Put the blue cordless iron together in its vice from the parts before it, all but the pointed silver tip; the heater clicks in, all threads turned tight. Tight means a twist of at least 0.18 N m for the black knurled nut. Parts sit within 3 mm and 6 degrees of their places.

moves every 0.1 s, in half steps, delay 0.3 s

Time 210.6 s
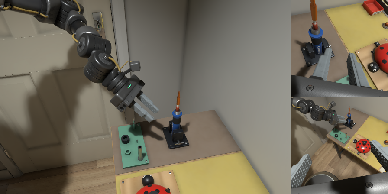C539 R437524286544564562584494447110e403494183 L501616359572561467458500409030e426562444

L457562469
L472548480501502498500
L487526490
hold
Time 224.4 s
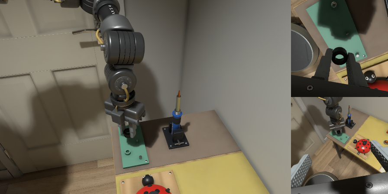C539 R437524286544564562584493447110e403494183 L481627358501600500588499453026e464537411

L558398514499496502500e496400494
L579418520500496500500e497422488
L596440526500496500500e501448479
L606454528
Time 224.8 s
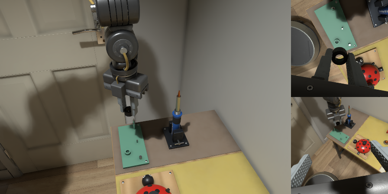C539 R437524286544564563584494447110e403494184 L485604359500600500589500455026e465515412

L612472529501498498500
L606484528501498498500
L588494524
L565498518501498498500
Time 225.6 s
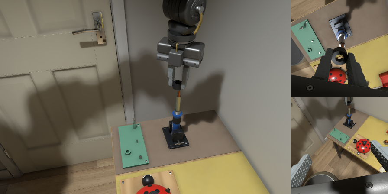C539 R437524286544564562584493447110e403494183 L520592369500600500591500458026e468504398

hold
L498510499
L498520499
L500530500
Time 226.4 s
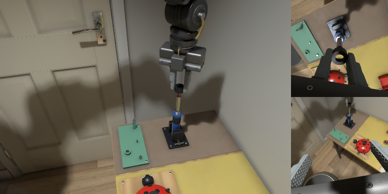C539 R437524286544564562584493447110e403494183 L521596369500600500591500458026e469506396

L500520500
L500516500
L500512500
L501506498
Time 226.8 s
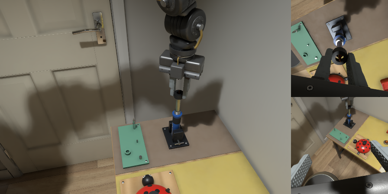C539 R437524286544564562584493447110e403494183 L521601369500600500591500458026e470510396

hold
hold
hold
L499512502
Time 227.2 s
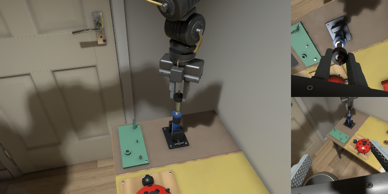C539 R437524286544564562584493447110e403494183 L521604369500600500591500458026e470512396

L499526502
L499536502
L500536500
L500534500
L497530501
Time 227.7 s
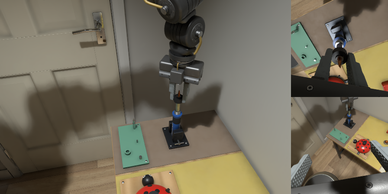C539 R437524286544564562584493447110e403494183 L521606369500600500591500458026e470513395

L499524502
L500518500
L500512500
L500508500
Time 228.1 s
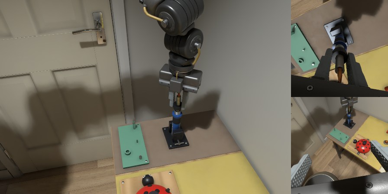C539 R437524286544564562584493447110e403494183 L521613369500600500591500458026e471518395

hold
hold
L498502499500530500500
L498502499500560500500
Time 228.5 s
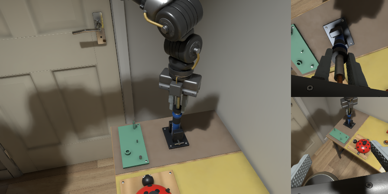C539 R437524286544564562584493447110e403494183 L521616369500600500591500458026e471520394

L498502499500588500500
L498502499500602500500e499496497
L498502499500610500500e501506503
L498502499500610500500
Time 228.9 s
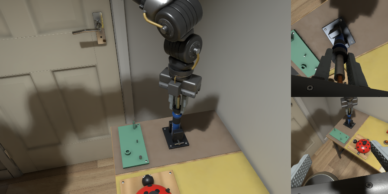C539 R437524286544564562584493447110e403494183 L521616369500600500581500442026e471519394

L498502499500610500500e502502501
L498502499501610498500e500504500
L499502497500610500500
L499502497500610500500e500500500
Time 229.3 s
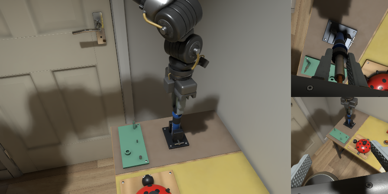C539 R437524286544564562584494447110e403494183 L521616369500600500523500403026e471518393

L499502497500610500500
L499502497500610500500e499502502
L499502497500612500500e500500500
L499502497500610500500e502506501
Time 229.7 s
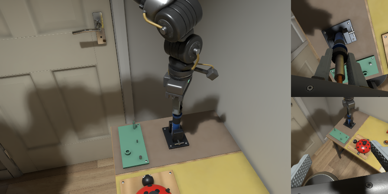C539 R437524286544564562584493447110e403494183 L521616369500600500451500413026e471518393

L499502497500610500500
L499502497500610500500
L499502497500610500500
L499502497500608500500
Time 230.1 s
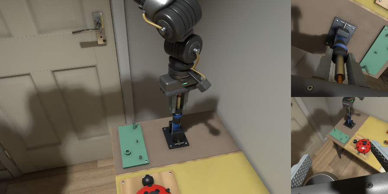C539 R437524286544564562584493447110e403494183 L521616369500600500405500470026e471518393

L499502497501598498500
L499502497501582498500
L499502497500550500500
hold
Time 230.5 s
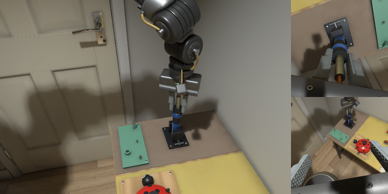C539 R437524286544564562584493447110e403494183 L521616369500600500410500543026e471515391

hold
hold
L499502497500500500510
L499502497500500500509
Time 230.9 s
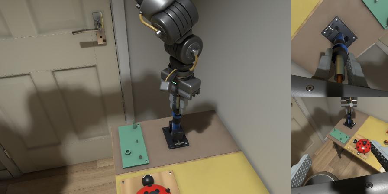C539 R437524286544564562584493447110e403494183 L521616369500600500432500574026e471513390

hold
hold
L501498498498482499500
L500498500498452499500
L499498502500422500500
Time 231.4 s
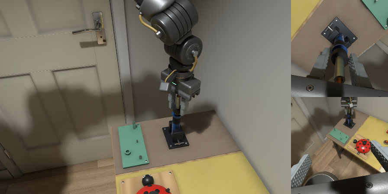C539 R437524286544564562584493447110e403494183 L521616369500600500433500574035e471513390

L500500500500400500500
L500500500500388500500
L500500500499384502500
L500500500499384502500
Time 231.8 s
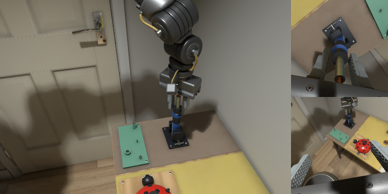C539 R437524286544564562584493447110e403494183 L521616369500600500415500552035e471514391

L500500500500384500500
L497500501500382500500
L498500499500382500500
L500500500500384500500
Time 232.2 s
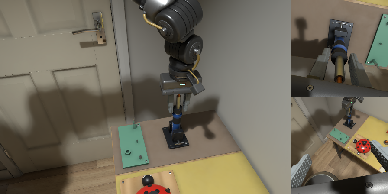C539 R437524286544564562584493447110e403494183 L521616369500600500403500477035e471519393

L500500500500384500500
L499498502500384500500e500510504
L500500500500384500500
L501498498500384500500e502498496
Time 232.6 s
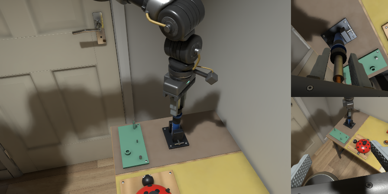C539 R437524286544564562584493447110e403494183 L521616369500600500449500414035e471524395

L500500500500382500500e501496498
L500498500500382500500e504494497
L500500500500382500500
L500500500500382500500e498500499
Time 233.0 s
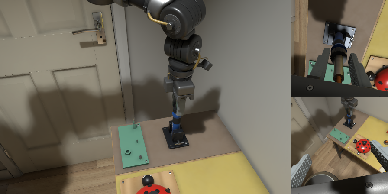C539 R437524286544564562584493447110e403494183 L521616369500600500527500404035e470526395

L498502499500382500500
L498498499500384500500e500496500
L500498500498382499500e501496503
L500498500498382499500e501496503
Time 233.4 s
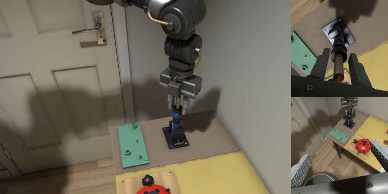C539 R437524286544564562584493447110e403494183 L521616369500600500588500453035e470526395

L500500500499382502500e500498496
L500500500499384502500e500500496
L500500500500384500500e500500500
L500500500500382500500e497498501
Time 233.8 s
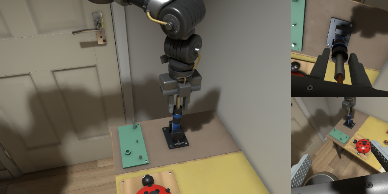C539 R437524286544564562584493447110e403494183 L521616369501600500595499531035e470525395

L497500501500382500500
L500498500500390500500e498498499
L500500500500402500500
L501500498500430500500
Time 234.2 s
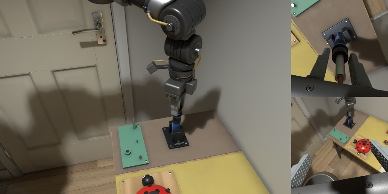C539 R437524286544564562584493447110e403494183 L521616369500600500544500590035e470525395

L498500499500464500500
hold
L499500502
L500500500498502499465
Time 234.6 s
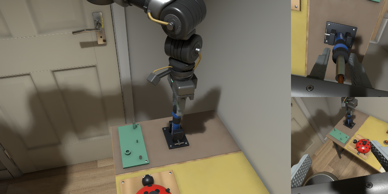C539 R437524286544564562584493447110e403494183 L521616369500600500480500598035e470526394

hold
L500500500500500500500
hold
hold
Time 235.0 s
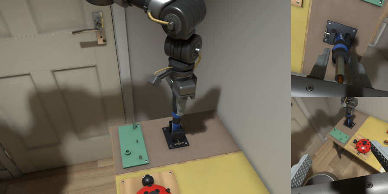C539 R437524286544564562584493447110e403494183 L521616369500600500475500597035e470526395

hold
L501500498500516500500
L501500498500546500500
L501500498500576500500
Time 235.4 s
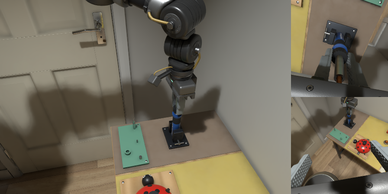C539 R437524286544564562584493447110e403494183 L521616369500600500475500597026e470526395

L501500498500598500500e500476496
L501500498500610500500
L501500498500614500500
L499500497500614500500
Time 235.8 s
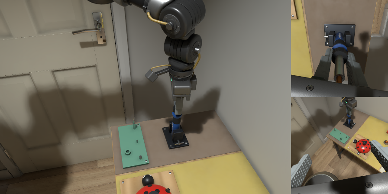C539 R437524286544564562584493447110e403494183 L521616369500600500510500599026e470525395

L499500497501614498500
L499500497501614498500
L499500497501614498500e502490496
L499500497501614498500
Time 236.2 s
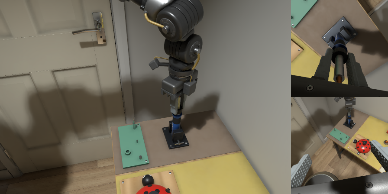C539 R437524286544564562584493447110e403494183 L521616369500600500577500564026e471521394

L499500497501614498500e500498500
L499500497501614498500e499502502
L499500497501614498500e498504504
L499500497501616498500e500504504
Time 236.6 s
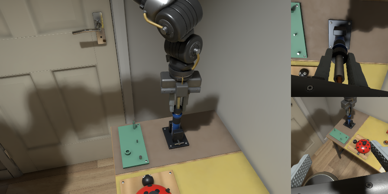C539 R437524286544564562584493447110e403493183 L521616369500600499600500491026e471518393

L499500497500614500500
L499500497500614500500e501498498
L499500497500614500500e502502501
L499500497500614500500e501506503
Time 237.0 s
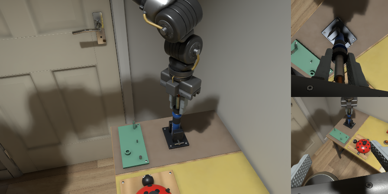C539 R437524286544564562584493447110e403494183 L521616369500600500564500423026e471519393

L499500497500614500500
L499500497500614500500e502502501
L499500497500614500500
L499500497500614500500e499504502
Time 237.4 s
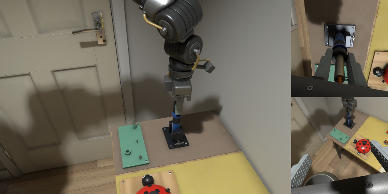C539 R437524286544564562584493447110e403494183 L521616369500600500491500400026e471519393

L499500497500614500500
L499500497500614500500e500504500
L499500497500614500500e502504501
L499500497500614500500
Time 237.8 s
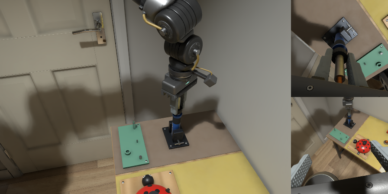C539 R437524286544564562584493447110e403494183 L521616369500600500424500435026e471518393

L499500497500614500500e504492497
L499500497501608498500
L499500497501596498500
L499500497500568500500
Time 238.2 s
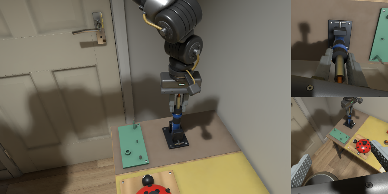C539 R437524286544564562584493447110e403494183 L521616369500600500400500508026e471518393

L499500497498534499500
hold
hold
L499500497500500500510
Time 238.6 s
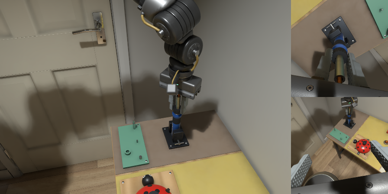C539 R437524286544564562584493447110e403494183 L521616369500600500420500561026e471516391

L499500497500498500509
hold
hold
L501500503498494499500
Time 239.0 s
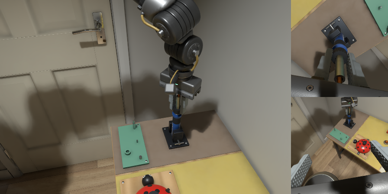C539 R437524286544564562584493447110e403494183 L521616369500600501422500563032e471515391

L501500503498470499500
L500500500500440500500
L500498500500412500500
L500500500500396500500
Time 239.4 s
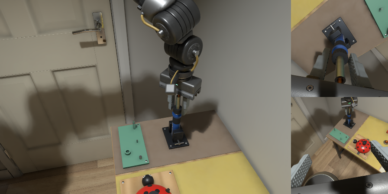C539 R437524286544564562584493447110e403494183 L521616369500600500420500560035e471515391

L500500500500388500500
L500500500500386500500
L500500500500386500500
L499500502500386500500
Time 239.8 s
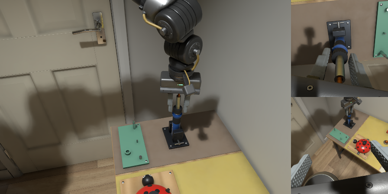C539 R437524286544564562584493447110e403494183 L521616369500600500400500503035e471518393

L500500500500386500500
L500500500500386500500
L500500500498386499500e499508506
L499500502500388500500
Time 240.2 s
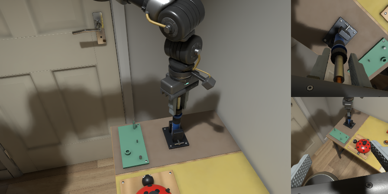C539 R437524286544564562584493447110e403494183 L521616369500600500427500432035e471523394

L500498500500388500500e501500498
L499498497500386500500e502494496
L499500497500386500500
L501500498500388500500e499500497
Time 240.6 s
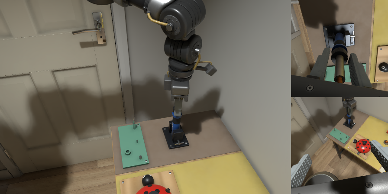C539 R437524286544564562584493447110e403494183 L521616369500600500496500400035e470526395

L500500500500388500500
L499498502500386500500e500494500
L499500502498386499500
L500500500498386499500e501496503
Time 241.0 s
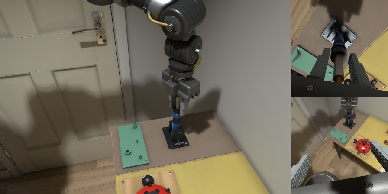C539 R437524286544564562584493447110e403494183 L521616369500600500567500426035e470526395

L498502499500386500500e501498498
L500498500499388502500
L500498500499388502500e499500497
L499500502500386500500e503498499
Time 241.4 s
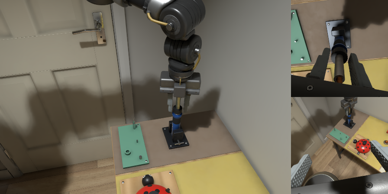C539 R437524286544564562584493447110e403494183 L521616369500600500600500495035e470526395

L498500499500386500500
L500500500500386500500e497502501
L500500500500386500500e501498498
L500500500500390500500e501494498
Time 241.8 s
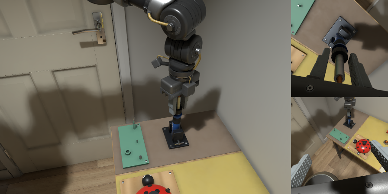C539 R437524286544564562584493447110e403494183 L521616369500600500574500567035e470525395

L498498499500400500500
L500500500500416500500
L500500500500450500500
L500500500498480499500
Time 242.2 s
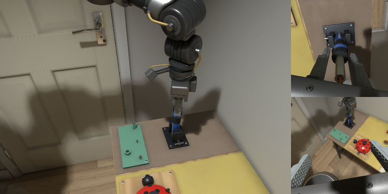C539 R437524286544564562584493447110e403494183 L521616369500600500507500600035e470525395

hold
L499500502500500500464
hold
hold
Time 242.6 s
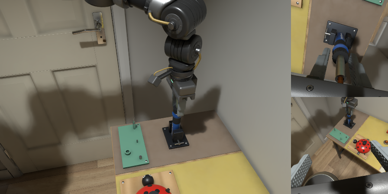C539 R437524286544564562584494447110e403494183 L521616369500600500477500597035e470527395

hold
hold
hold
L501500498500506500500
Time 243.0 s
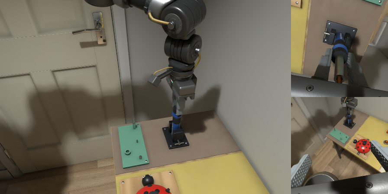C539 R437524286544564562584493447110e403494183 L521616369500600500477500597027e470527395

L501500498500530500500
L501500498500560500500
L501500498500588500500
L501500498500606500500e503474495
L501500498500612500500
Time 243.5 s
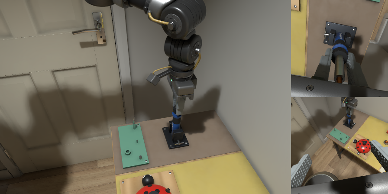C539 R437524286544564562584493447110e403494183 L521616369500600500489500599027e470527395

L501500498501614498500
L501500498501614498500
L501500498501614498500
L501500498501614498500
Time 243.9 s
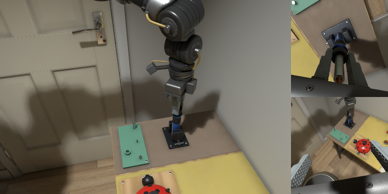C539 R437524286544564562584493447110e403494183 L521616369500600500557500582027e471523394

L501500498501616498500e503492499
L501500498501614498500
L501500498501614498500e500496500
L501500498501614498500e501502503
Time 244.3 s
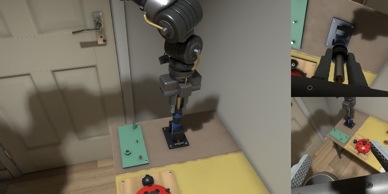C539 R437524286544564562584493447110e403494183 L521616369500600500598500518027e471519393

L501500498500614500500
L501500498500612500500e501502503
L501500498500614500500
L501500498500616500500e501504503
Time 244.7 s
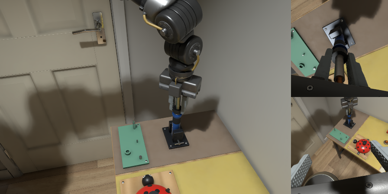C539 R437524286544564562584493447110e403494183 L521616369500600500583500444027e471519393

L501500498500614500500e502504501
L501500498500612500500e502506501
L501500498500614500500
L501500498500614500500e500502500
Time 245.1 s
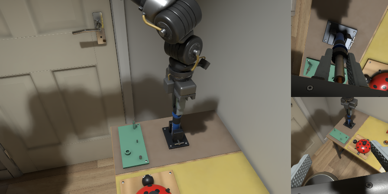C539 R437524286544564562584493447110e403494184 L521616369500600500518500402027e471518393

L501500498500614500500
L501500498500612500500e501502503
L501500498500614500500e502502501
L501500498500614500500e502504501
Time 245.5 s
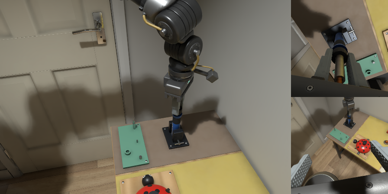C539 R437524286544564562584493447110e403494184 L521616369500600500444500417027e471519393

L501500498500614500500
L501500498500614500500
L501500498500612500500
L501500498500602500500
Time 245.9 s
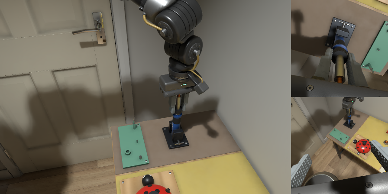C539 R437524286544564562584493447110e403494184 L521616369500600500402500480027e471519393

L501500498500584500500
L501500498500550500500
L501500498500522500500
hold
